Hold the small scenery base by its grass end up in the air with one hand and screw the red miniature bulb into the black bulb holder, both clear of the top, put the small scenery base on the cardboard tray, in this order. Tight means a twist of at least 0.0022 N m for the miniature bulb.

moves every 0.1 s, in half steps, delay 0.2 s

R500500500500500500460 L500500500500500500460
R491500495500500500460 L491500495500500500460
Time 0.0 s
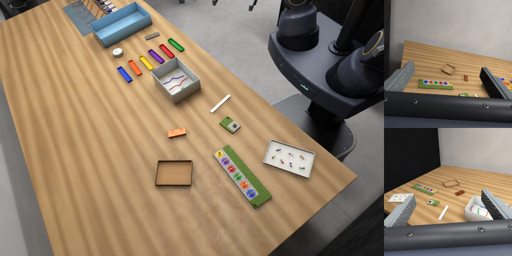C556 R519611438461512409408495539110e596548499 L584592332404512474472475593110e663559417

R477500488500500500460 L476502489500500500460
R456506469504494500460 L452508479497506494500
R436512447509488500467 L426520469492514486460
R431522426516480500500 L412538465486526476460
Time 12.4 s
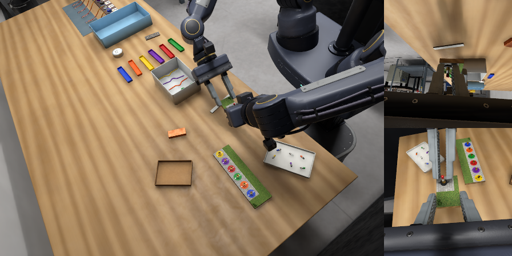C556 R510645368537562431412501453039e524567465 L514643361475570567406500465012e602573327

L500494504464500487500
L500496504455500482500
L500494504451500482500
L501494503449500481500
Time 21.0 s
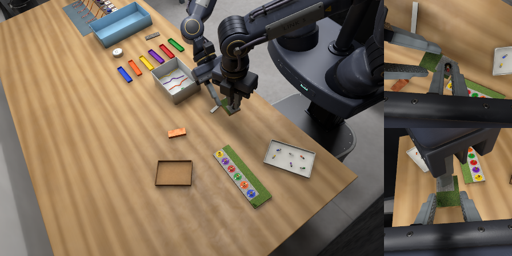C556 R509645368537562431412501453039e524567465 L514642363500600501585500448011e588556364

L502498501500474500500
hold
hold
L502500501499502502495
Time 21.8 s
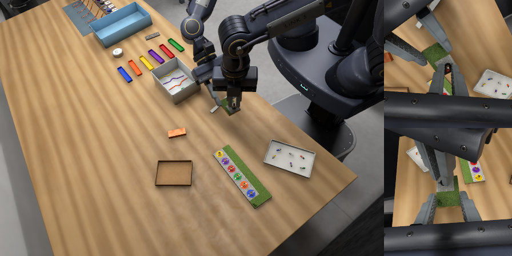C556 R509645368537562431412501453039e524567465 L514642363500600500599500485011e588555368

hold
L502500501500508500500
L502500501500546500500
L502500501499588502500
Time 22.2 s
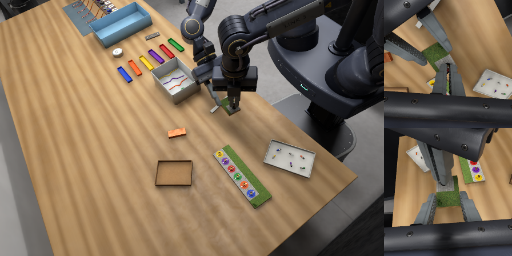C556 R509645368537562431412501453039e524567465 L514641363500600501599500485004e587555368

L503498499499610502500
L503498499500614500500
L502500501500614500500
L502500501500616500500
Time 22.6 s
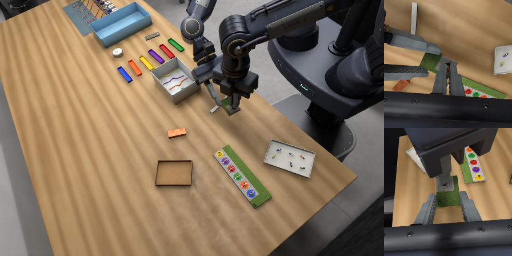C556 R509645368537562431412501453039e524567465 L514641363500600500571500430004e588555364

L502500501500614500500
L502498501500614500500
L502500501500612500500
L502500501502616501500
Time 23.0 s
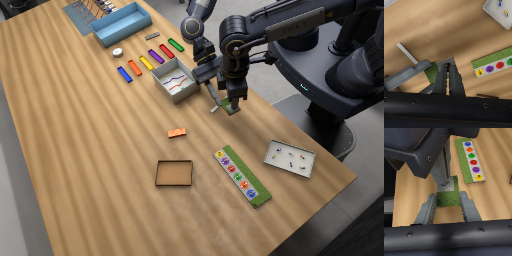C556 R509645368537562431412501453039e524567465 L514642363500600500496500400004e588557359

L502500501502614501500
L502500501499616502500
L502500501499612502500
L502500501500616500500
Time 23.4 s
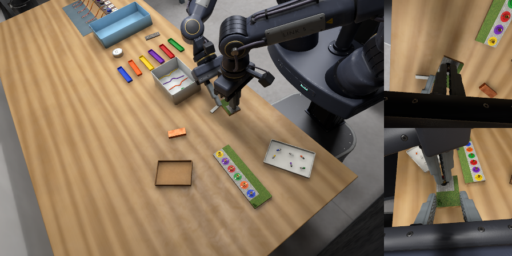C556 R509645368537562431412501453039e524567465 L514642363500600501423501436004e589559354

L502500501500616500500
L502500501500614500500
L502500501500614500500
L502500501500614500500
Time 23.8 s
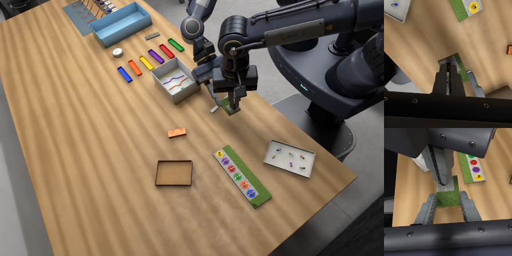C556 R510645368537562431412501453039e524567465 L514642363500600501401500514004e589562349

L502500501502612501500e497520471
L502500501502614501500
L502500501499614502500
L502500501499608502507
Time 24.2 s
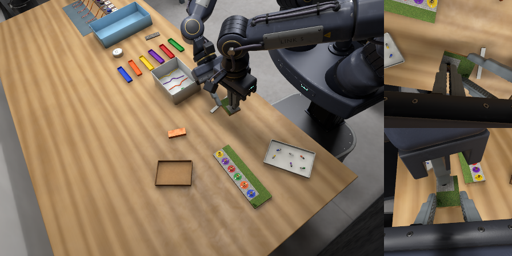C556 R510645368537562431412501453039e524567465 L514642363500600501444499583004e588565344

L502500501500568500500
L502500501
hold
L502498501500492500500
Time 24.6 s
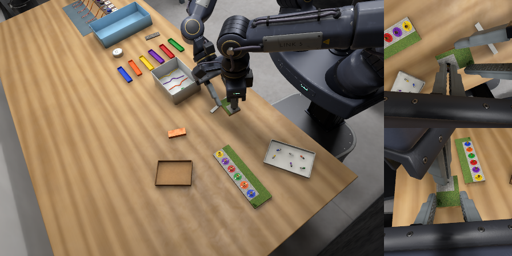C556 R509645368537562431412501453039e524567465 L514642362500600500502500600008e588568340

L502498501500454500500
L502498501500412500500
L501498503500390500500
L501498503500388500500
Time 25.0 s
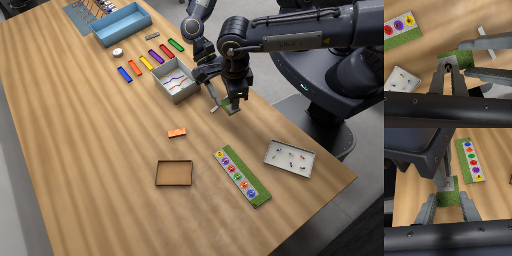C556 R509645368537562431412501453039e524567465 L514642362500600501480500598011e588568341

L502498501500386500500
L502498501500386500500
L502498501500386500500
L502498501500384500500
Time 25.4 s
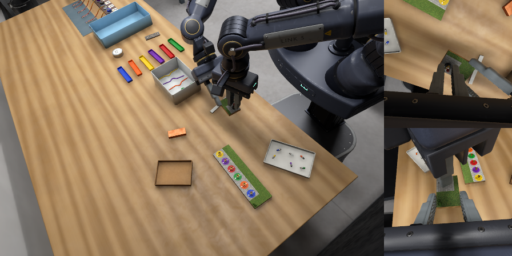C556 R509645368537562431412501453039e524567465 L514642363500600501415499552011e588564346

L502498501500388500500
L502498501500384500500
L502498501501384498500
L502498501501386498500
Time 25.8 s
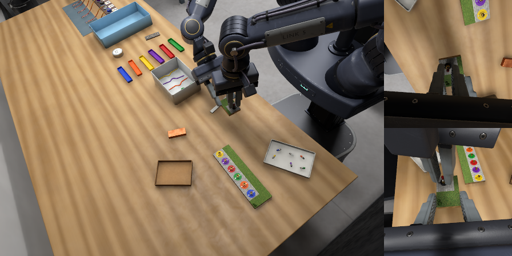C556 R509645368537562431412501453039e524567465 L514642363500600501404500471011e589561350

L502498501500386500500
L502498501498386499500
L502500501500386500500
L502500501500386500500
